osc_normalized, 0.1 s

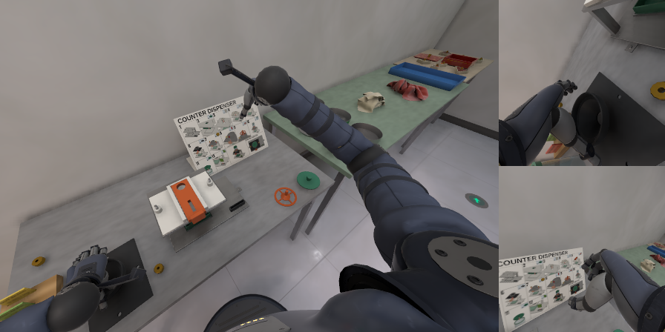R 627 -204 380, 46 21 -87, 79 -54 29, 43, tips 15 7 124, 15 87 125, 6 44 74, -10 40 66, -22 39 59. L 378 330 68, 1 34 -94, -99 -15 -7, 96, tips 15 29 113, 21 -123 113, 4 -124 114, -13 -124 110, -29 -119 91. Base. Head -21 47. Camera 125 -28 662, 64 -24 -73, -35 -94 0

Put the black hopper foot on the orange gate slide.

[0.000, 0.000, 0.000, 0.000, 0.000, 0.000, 0.11, 0.000, 0.000, 0.000, 0.000, 0.000, 0.000, 0.000, 0.000, 0.000, 0.000, 0.000, 0.000, 0.000, 0.000, 0.000, -0.004, 0.004, -0.014, 0.000, 0.000, 0.000, -1.00, 0.000, 0.000, 0.000, 0.000, 0.000, 0.000, 0.000, 0.000, 0.000, 0.000, 0.000, 0.000, 0.000, 0.000, 0.000, 0.000, 0.000, 0.000, 0.000, 0.000]
